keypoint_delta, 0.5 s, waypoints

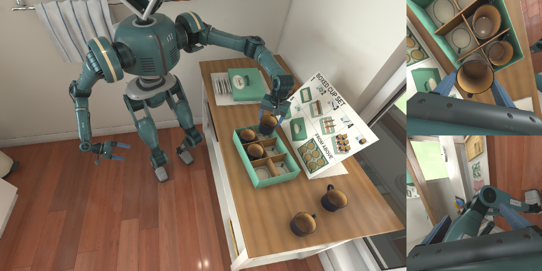R -460 1008 671, 86 50 12, -48 86 -14, 110. L 301 688 632, 0 100 0, -87 0 49, 74. Base. Camera 1616, 0 78 62, 100 0 0

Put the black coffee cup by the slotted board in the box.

R500500500 L499539502513500490488499506
